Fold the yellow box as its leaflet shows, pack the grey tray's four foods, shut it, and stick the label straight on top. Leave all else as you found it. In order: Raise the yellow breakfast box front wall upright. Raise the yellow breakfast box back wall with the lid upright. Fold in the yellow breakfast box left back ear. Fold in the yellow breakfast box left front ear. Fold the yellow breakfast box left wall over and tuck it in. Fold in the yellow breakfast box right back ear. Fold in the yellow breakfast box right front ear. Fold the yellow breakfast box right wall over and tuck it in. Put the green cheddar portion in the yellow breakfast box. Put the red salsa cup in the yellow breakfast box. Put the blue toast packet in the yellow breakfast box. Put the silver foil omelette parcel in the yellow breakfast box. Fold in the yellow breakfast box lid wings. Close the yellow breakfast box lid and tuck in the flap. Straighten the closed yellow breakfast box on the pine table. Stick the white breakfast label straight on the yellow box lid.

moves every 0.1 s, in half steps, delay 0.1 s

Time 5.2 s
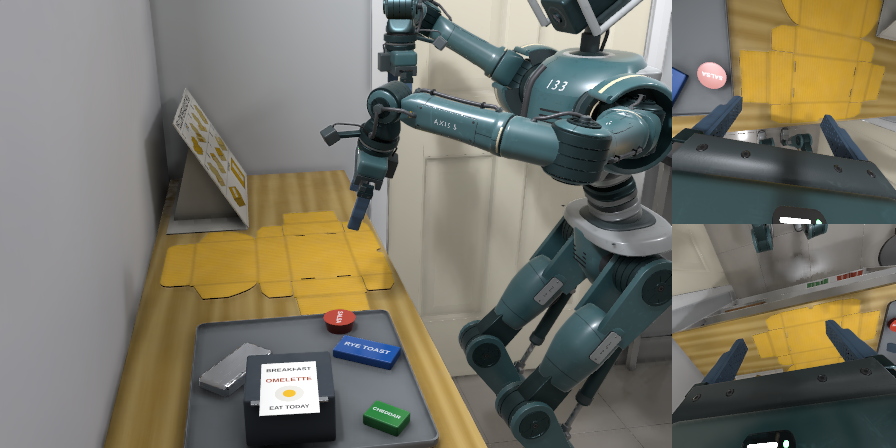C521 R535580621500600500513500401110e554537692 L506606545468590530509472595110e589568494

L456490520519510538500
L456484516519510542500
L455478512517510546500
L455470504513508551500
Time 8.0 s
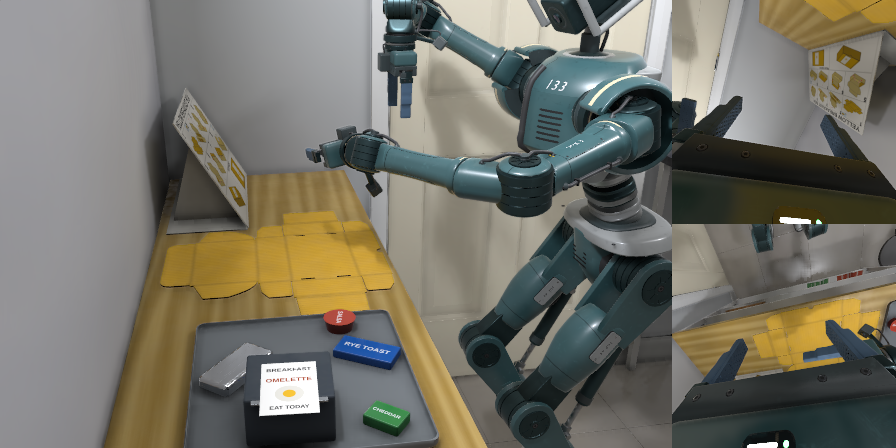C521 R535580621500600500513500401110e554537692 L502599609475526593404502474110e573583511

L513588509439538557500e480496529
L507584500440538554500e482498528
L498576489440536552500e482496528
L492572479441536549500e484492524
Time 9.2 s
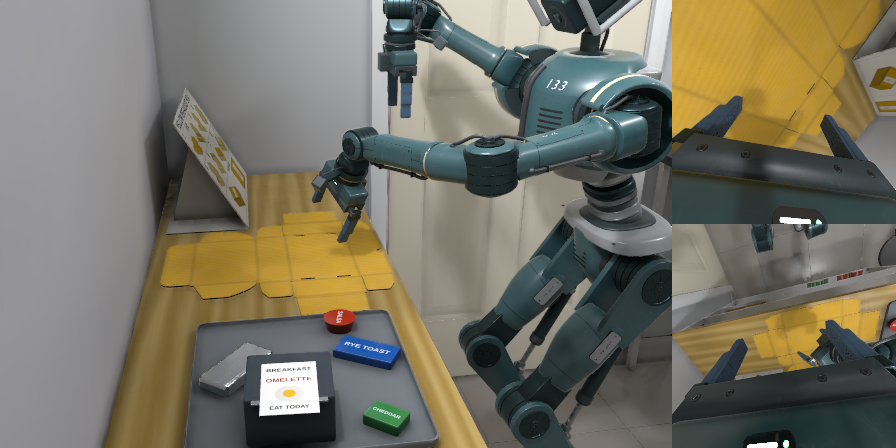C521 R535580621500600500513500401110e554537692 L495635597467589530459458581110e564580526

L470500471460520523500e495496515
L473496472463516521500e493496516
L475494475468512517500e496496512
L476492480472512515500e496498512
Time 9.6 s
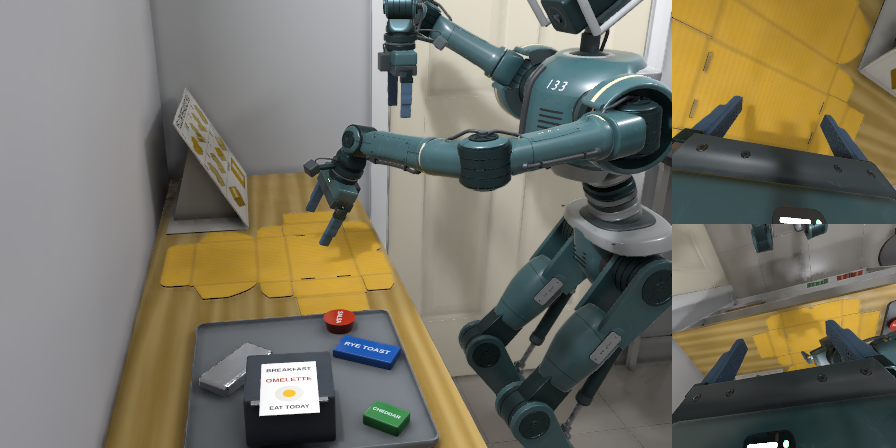C521 R535579621500600500513500401110e554537692 L489635591456589510476478595110e562579530

L478490481474510514500e496500512
L483490485477508512500e498500508
L486492490482506509500e498500508
L489494490485506507500
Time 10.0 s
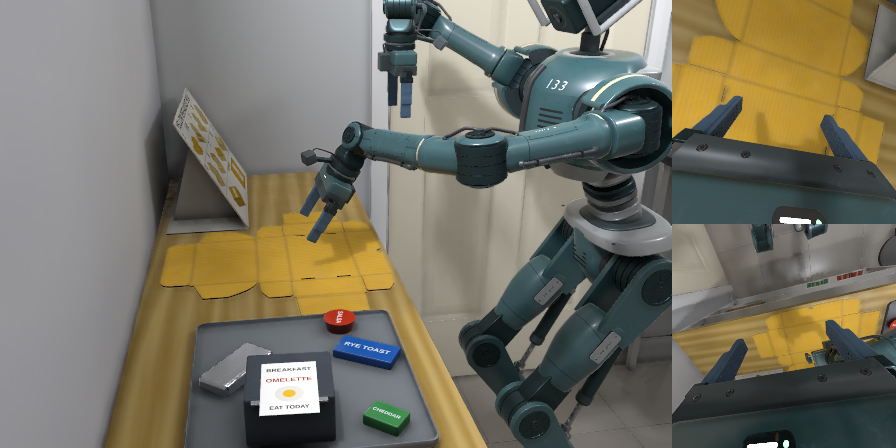C521 R535579621500600500513500401110e554537692 L485633587448585497485494599110e562579532

L491494494490504506500
L495494496493502504500
L497498499
hold
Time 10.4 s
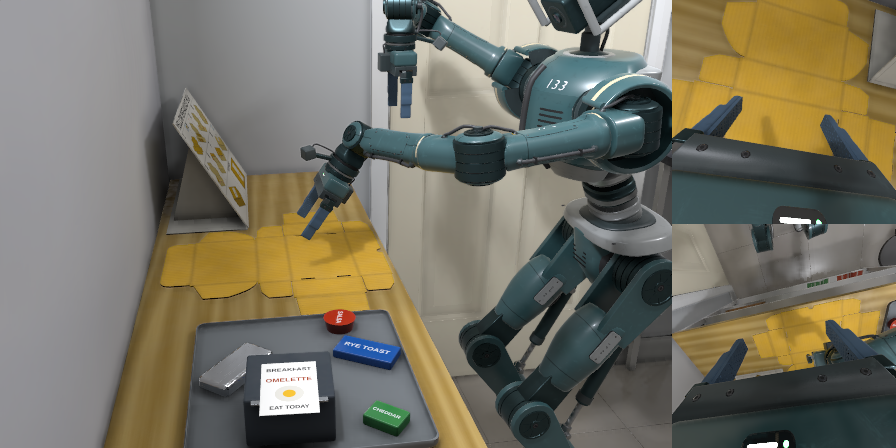C521 R535580621500600500513500401110e554537692 L483632586445583493487500599110e561578533

hold
R503508501500500500460
R517552508499500506460
R533600515499500513460
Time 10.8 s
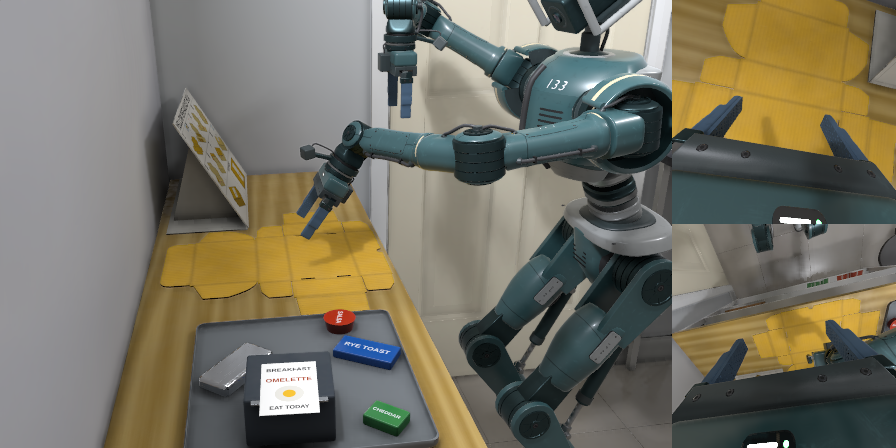C521 R535581621500600500513500401105e554538694 L483632586445583493487500599110e561578533

R541626519498500515460 L500500500
R542628518497502514460e498538530
R541628517499502513460
R542626518499500513460
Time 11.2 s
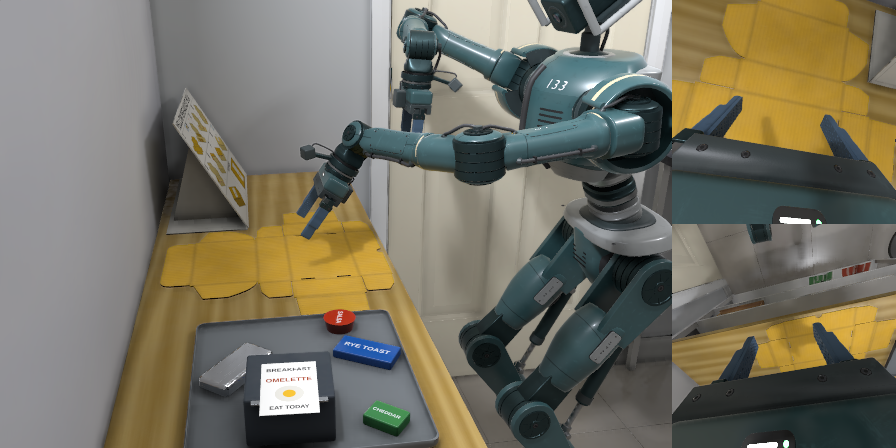C521 R544607625489599499513500401069e553547701 L483632586445583493487500599110e561579533

R542626518497500514460
R541618517497502514460
R527574509498500508460
R508524502499500503463e496506498
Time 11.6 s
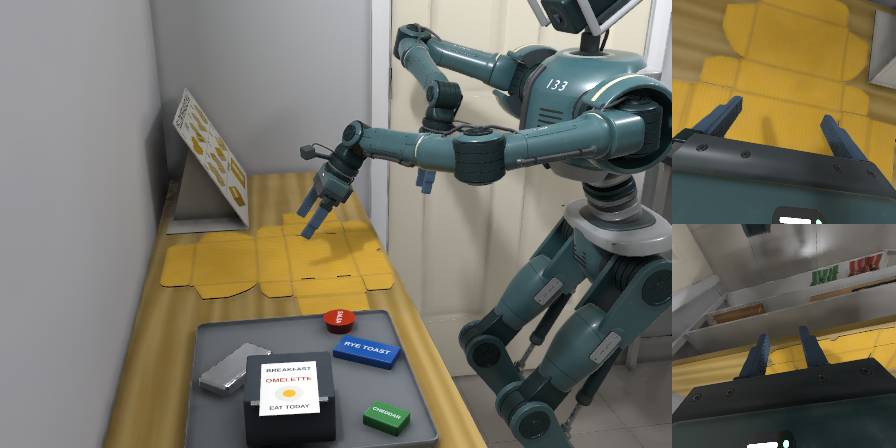C521 R553632628480598498512500401033e550557700 L483632586445583493487500599110e561579532

hold
hold
hold
R500500500 L473518495499500510500
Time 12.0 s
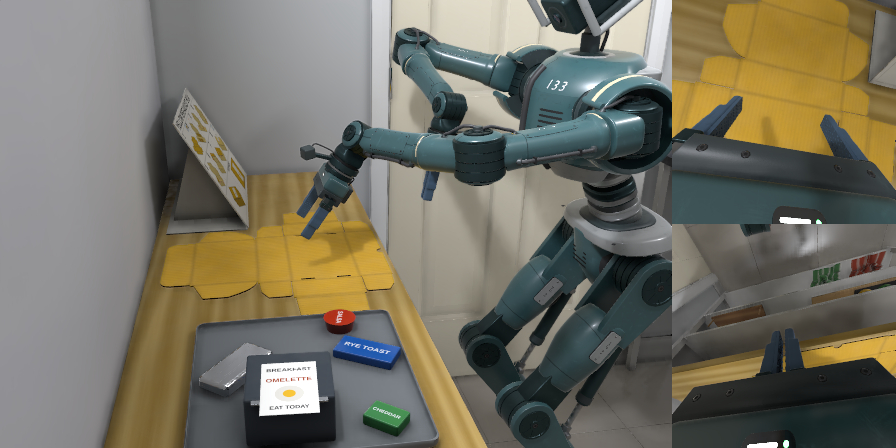C521 R553633628480598497512500401000e550556700 L483632585445583493487500599110e561579532

L446536489497500518500
L433546488497500521500
L433544488498500523500
L439542489498500523500
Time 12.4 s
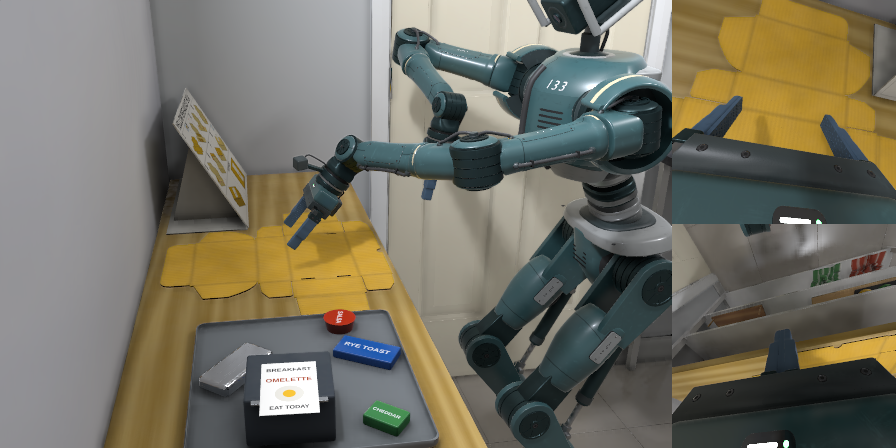C521 R553633628480598498512500401000e550556700 L472639583435576491487500599110e560584538

L446542489497500518500
L467538492497500511500
L486532497
L497526499
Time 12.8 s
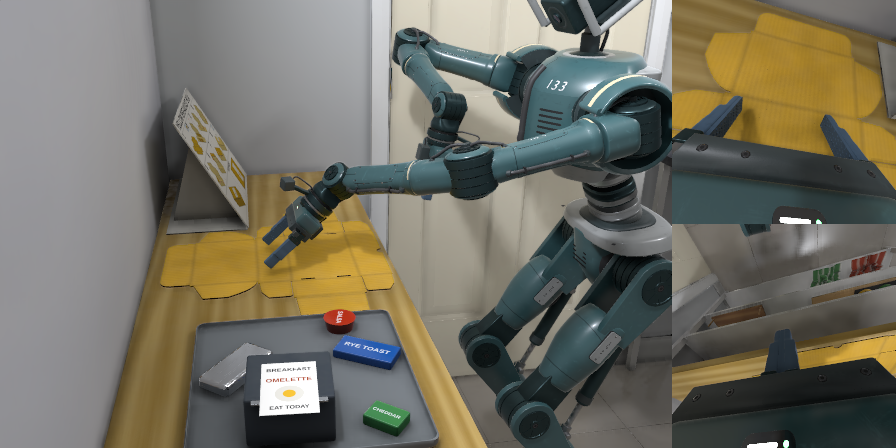C521 R553633628480598498512500401000e550556700 L463647581428568490487501599110e560590543

L504526502501500497500
L528522506503500479500
L555522508505500459500
L572524509506500446500
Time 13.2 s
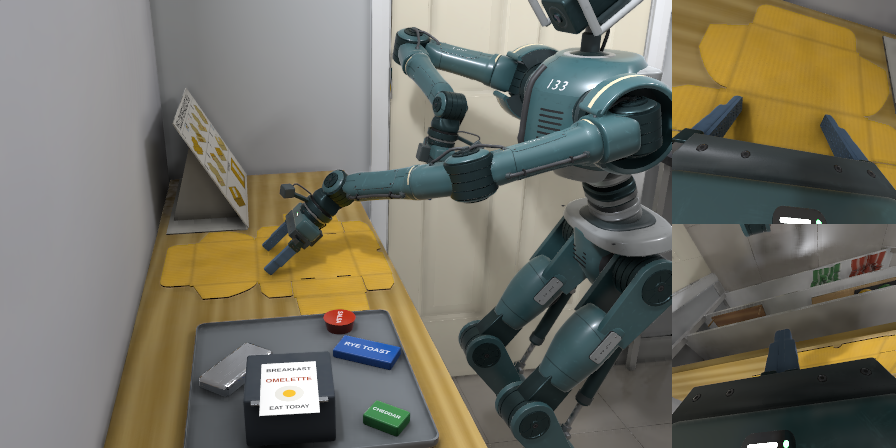C521 R553633628479598497512500401000e550556700 L466649582433574491487500599110e560589543

L581526513507498444500
L583526516509498443500
L581526515509500443500
L583526516508500441500
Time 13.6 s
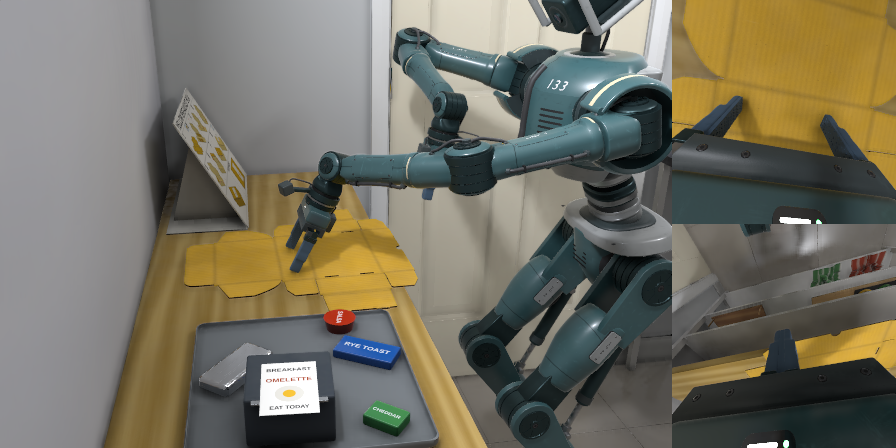C521 R553633628479598497512500401000e550556700 L480650584465593495486500599110e559586544

L581524515508500445500
L557522512507500462500
L528520506
hold
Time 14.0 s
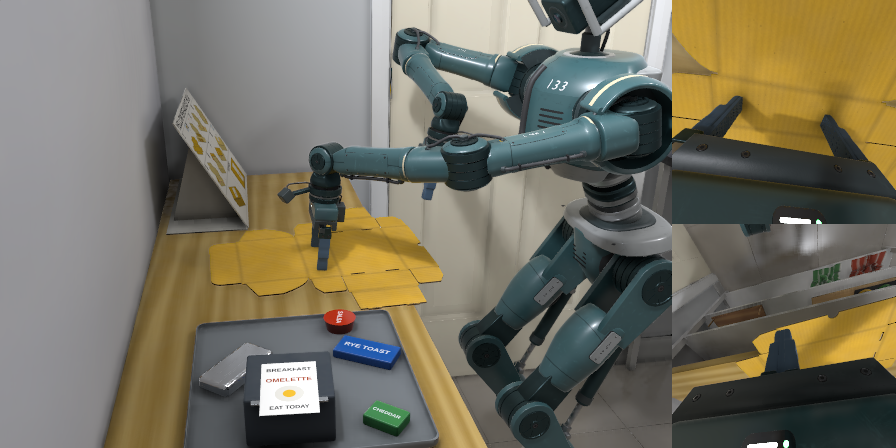C521 R553633628479598497512500401000e550556700 L492651587492600499487500599110e559586548

L509518504
hold
L512518504
L531518509
L548516512
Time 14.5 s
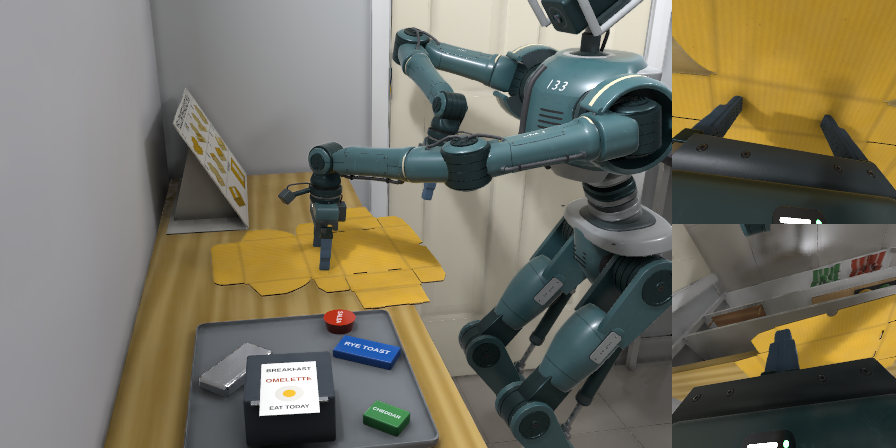C521 R553633628479598497512500401000e550556700 L493651587493600499486500599110e559586546

L542516511
hold
hold
hold
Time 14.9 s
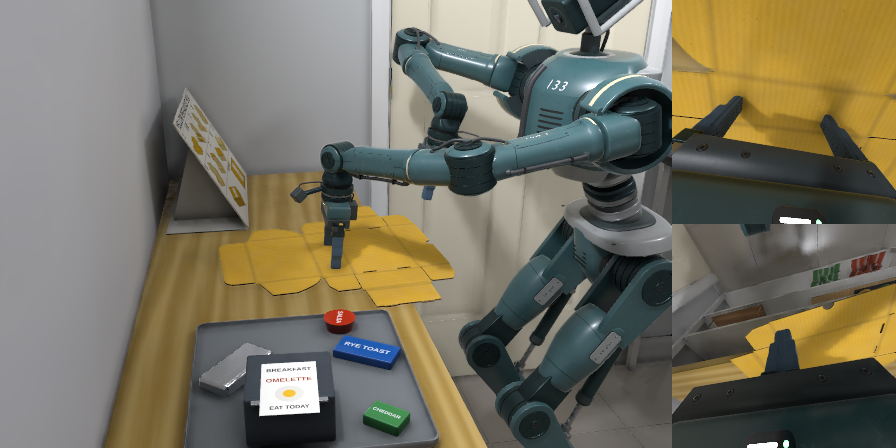C521 R553633628479598497512500401000e550556700 L498651588493600499486500599110e560587542

L507516503
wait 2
R514540496498492515500 L505516504502498496500
R530578491496486528500 L504518502502496496500
R526598486494486535500 L504518502502494499500
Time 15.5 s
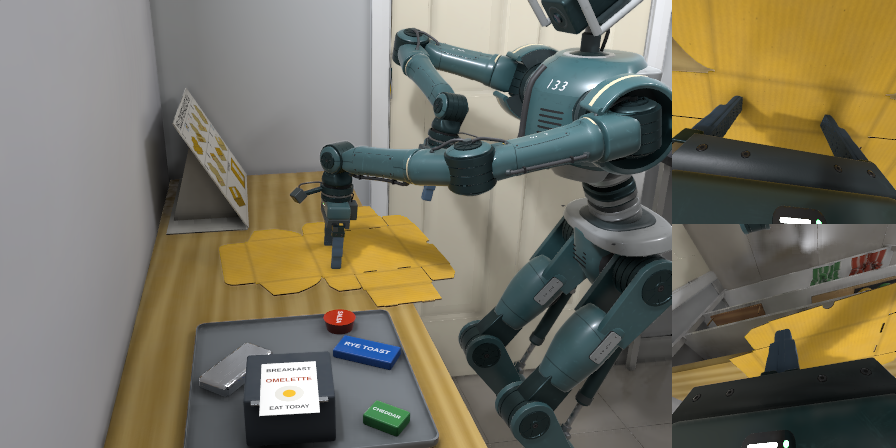C521 R555638628473596496516500401000e547561696 L499651589494600499486500599110e560587543

R507598481492492536500 L503518501502492499500
R485594476492496536500 L503520501501490497500
R465582475492498536500 L503520501501490497500
R449566475491500531500 L502520499502490499500
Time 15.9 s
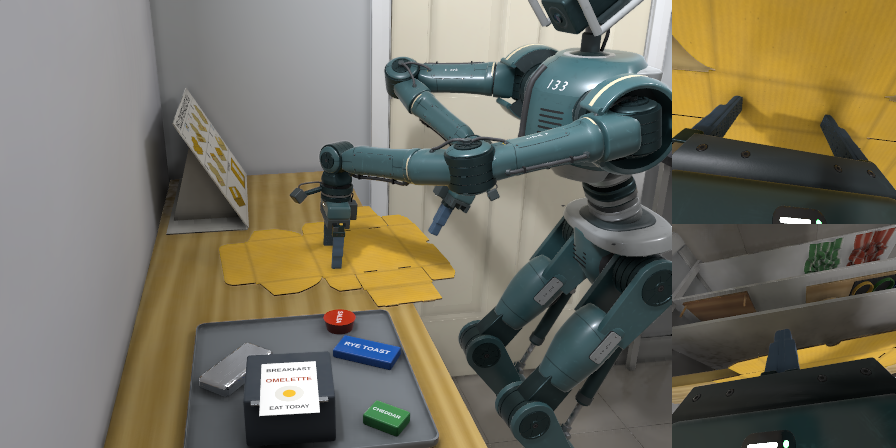C521 R555658624450586489521500402000e543579683 L499651589494600498483501599110e560587543

R447542479494500525500 L500520500502490499500
R466484488498500515500
R488430496
R496402500 L502520499
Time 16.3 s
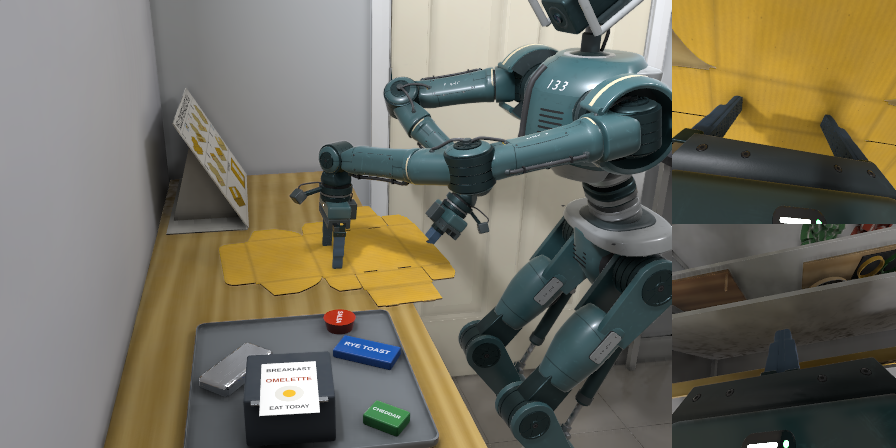C521 R547661620437576486521500402000e542580681 L498651589494600498481500598110e560587544

R493400500
R483400496
R472404494
R461406491500498500500
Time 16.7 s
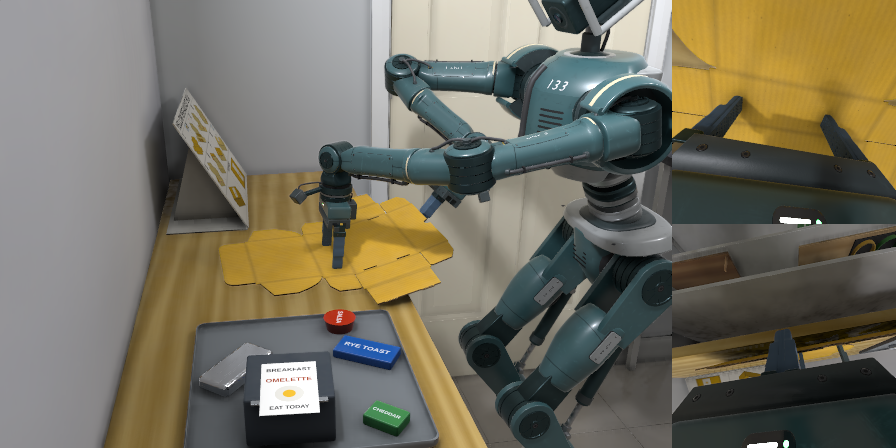C521 R545640620437577487521500402000e544565686 L498651589494600498481500598110e560587544

R451412490
R440418488e524436530
R434426485
R424432481
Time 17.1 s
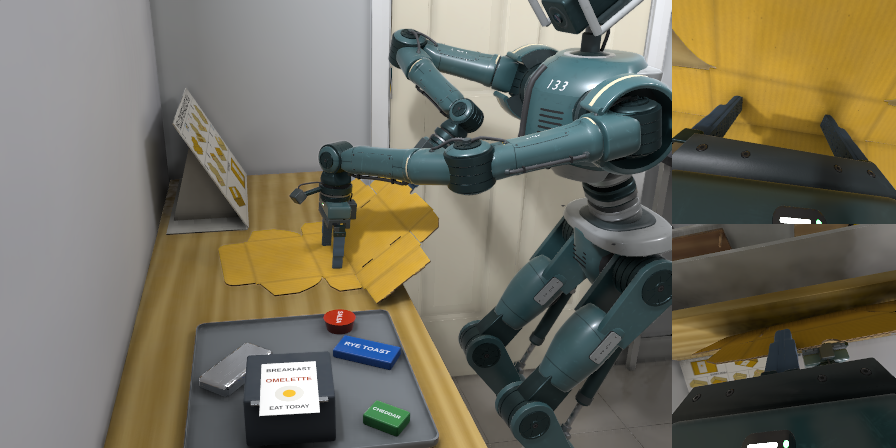C521 R535622618437577486522500402000e548551693 L498651589494600498480500598110e560587544

R434448485
R493498500
R563554514
R595586520
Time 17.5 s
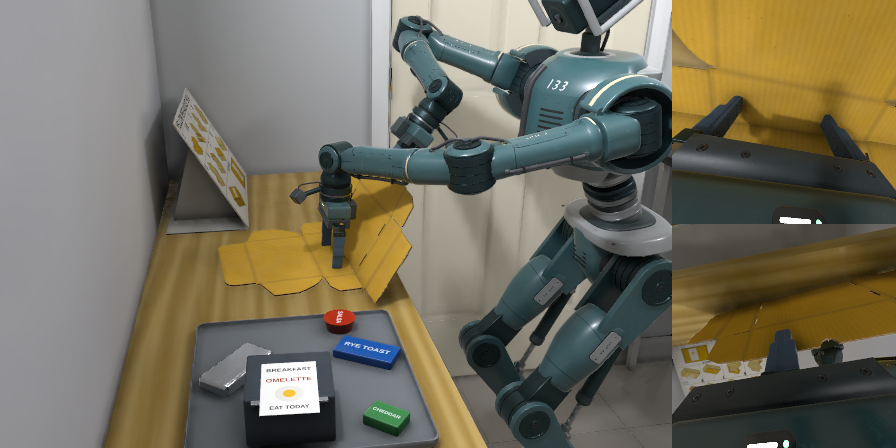C521 R529616616438577486522500402000e548551693 L498651589494600498480500598110e560587544

R594594521 L503518498
R583604523500500496500 L503502498
R564606523502500492500 L505484497501496502500
R543596523502502492500e488568477 L522468491497498511500e508492452
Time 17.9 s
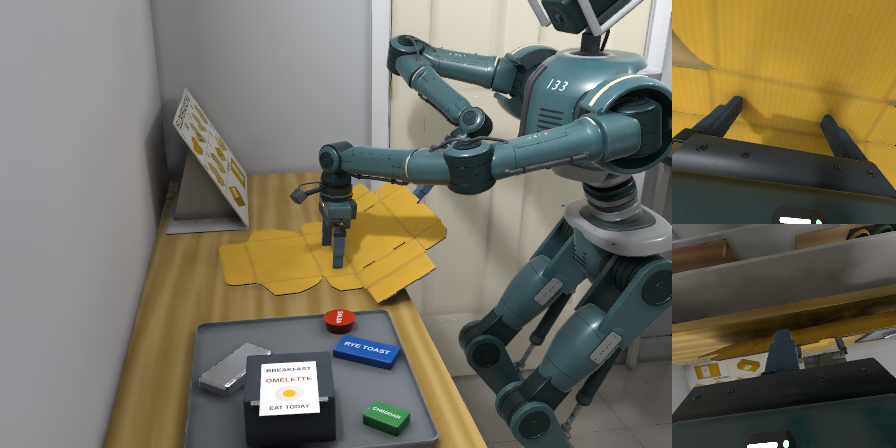C521 R548637621439578486522500402000e543566686 L499650588495600498479501598110e560586542

R529584520 L544460484493500523500
R516576518501500497500 L558464480492500529500
R483584518499500503500 L567484479490500530500
R450588518498500508500e505538504 L570506480489500528500
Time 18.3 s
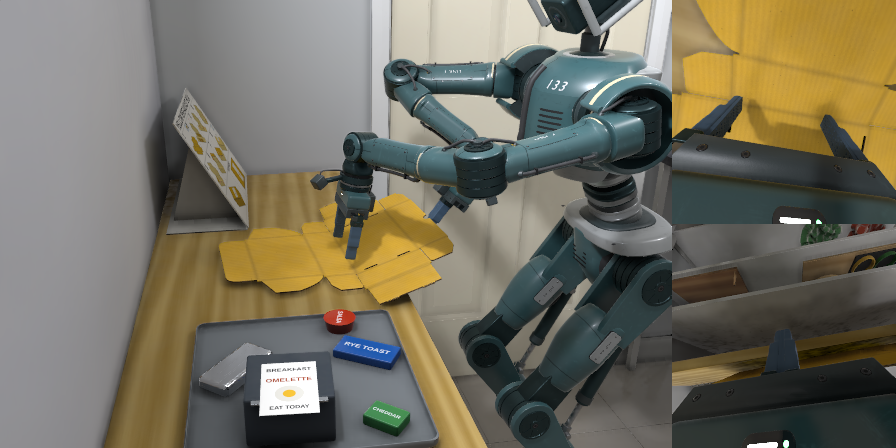C521 R553654625441579487522500402000e543578685 L508643585478597494479502598110e564584526

R456562513498500508500e500514493 L550526485493500519500
R482524504e499500494 L520538494
L504546500
L501546502
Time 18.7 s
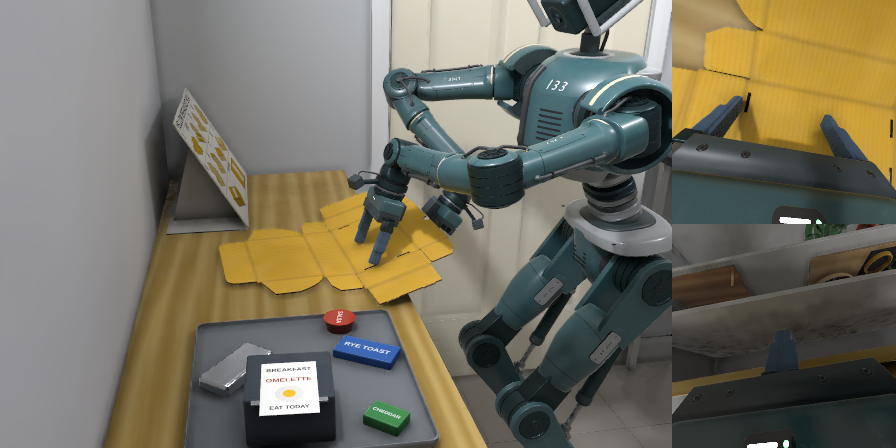C521 R546665627437576486522500402000e543579684 L516649583467594489478503598110e566586522

L500532500
L502532499
hold
hold
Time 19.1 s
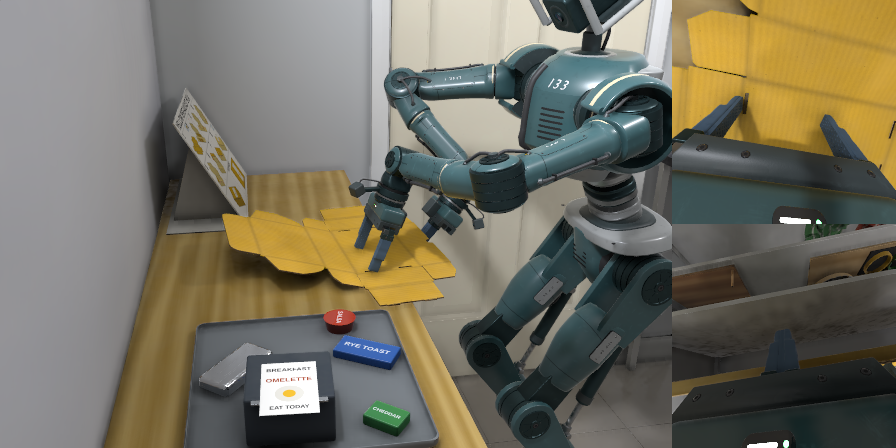C521 R546665627437576486522500402000e543579684 L516650583465593491478501598109e567587521

hold
hold
hold
R496502500
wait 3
R493474507500498500500
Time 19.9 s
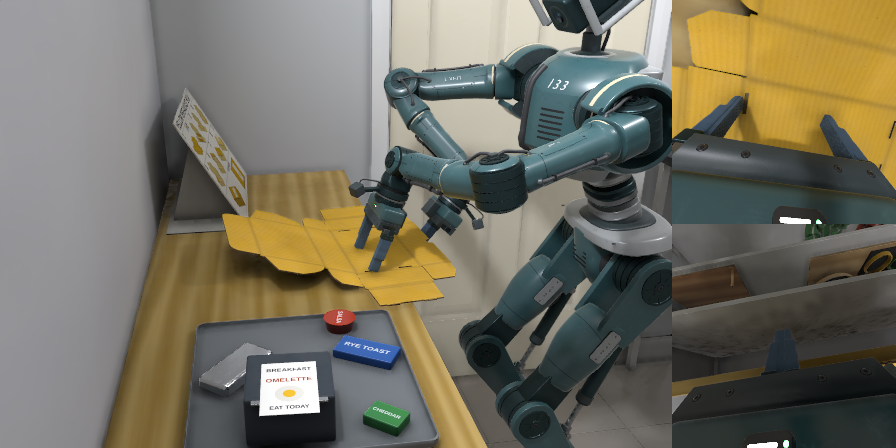C521 R546665627437576486522500402000e543579684 L516650583465593491478501598109e567587521

R489446512500496500500
R490430511499496498500
R492432505501498497500
R487434501504500488500e517444542
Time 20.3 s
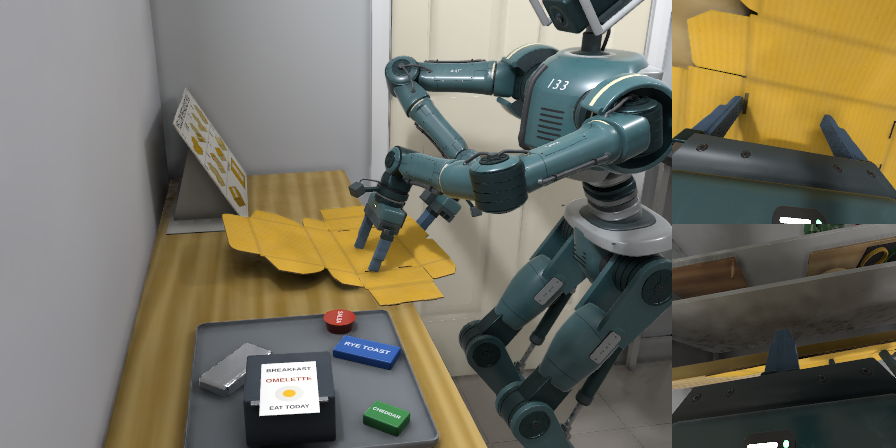C521 R545654629438577484524500403000e544568691 L516650583465593491478501598109e567587521

R478438499507500477500e525440551
R465450496509500466500e526432538
R453462489509500459500
R442476482507500462500
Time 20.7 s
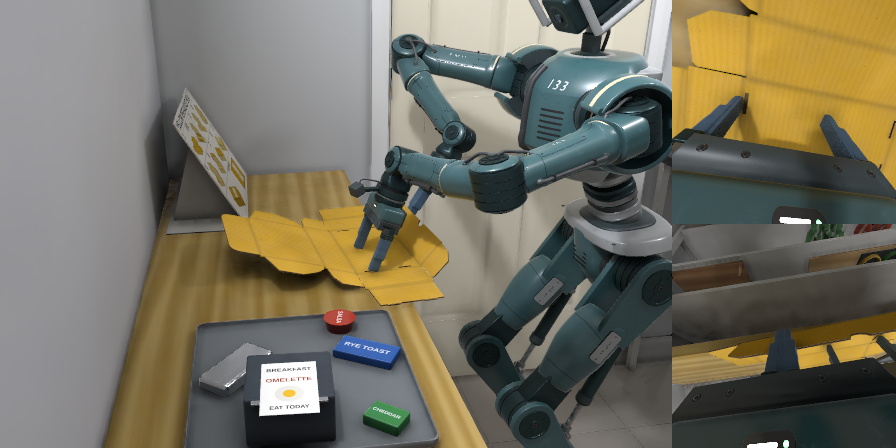C521 R540643629453588490524501403000e549555698 L516650583465593491477501597109e567587522

R436490481505500471500
R438502484502500485500
R447514486
R456524490
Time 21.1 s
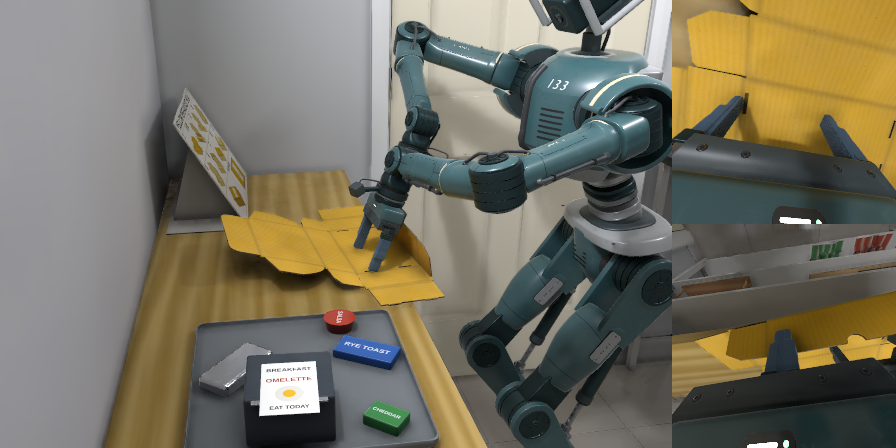C521 R529641626470595493524500403000e549553696 L516650583465593491477501597109e567587522

R465520494498502497500
R486490500489518486500
R502458503479536473500
R508442509472544466500
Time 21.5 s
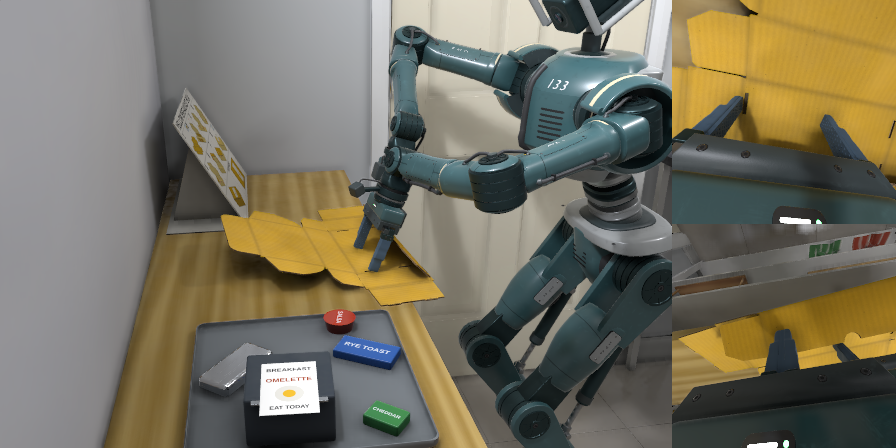C521 R526640625476596490515493401000e550554699 L516650583465593491477501597109e567587522

R506444513470544464540
R497456525469546463540
R486470535469544463540e536516560
R477482545469544463540e537524559
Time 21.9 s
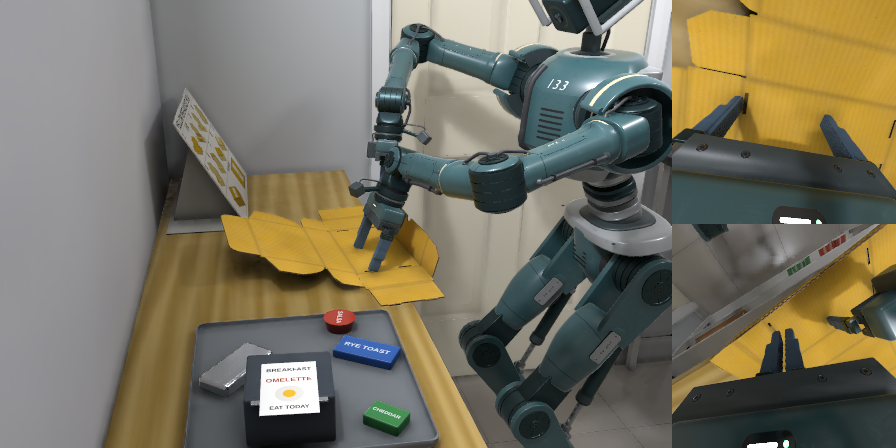C521 R527629629495596473479473406015e557556713 L516650583465593491477501597109e567587522

R473488550472544463540e539532558
R467494554472546463540
R463496547470544464540
R458498538470544464540
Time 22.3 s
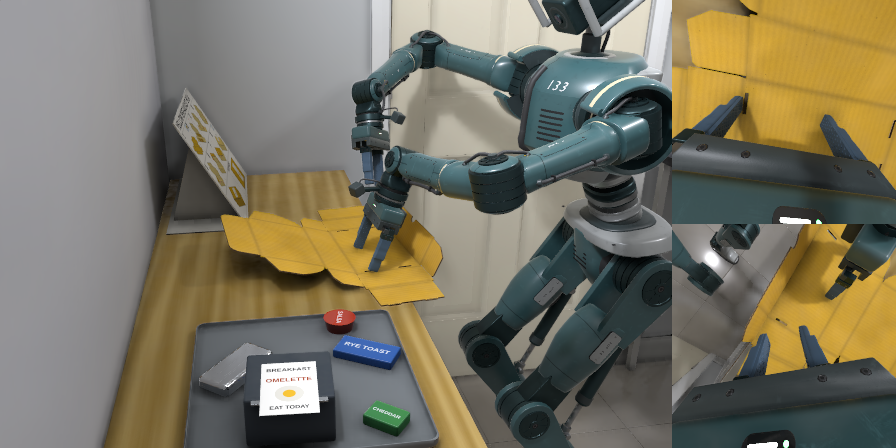C521 R521627640507588453442466426051e564563723 L516650583465593491477501597109e567588522

R455500530470544464535
R449506520471544461500
R445508511469544463500
R441512500470544464500
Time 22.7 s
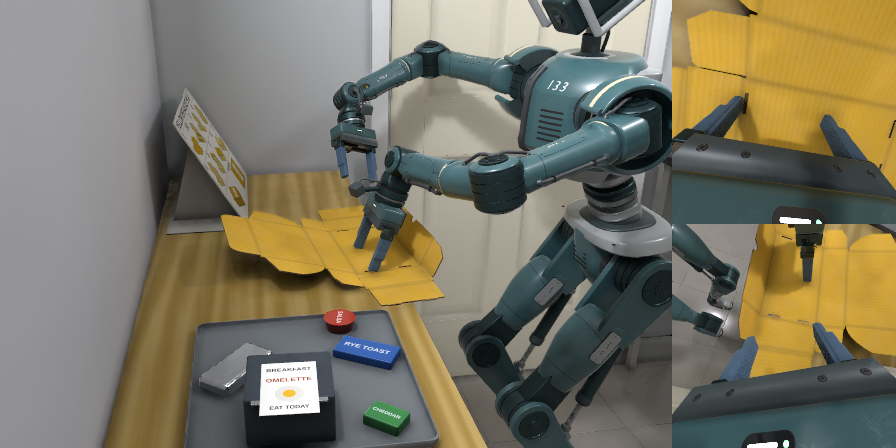C521 R512627645511573433415472456087e565570725 L516650583465593491477501597109e567588522

R435516491470544464500
R433520483470544464500
R429522481470544464500e475532471
R428522479472546463500e473534468
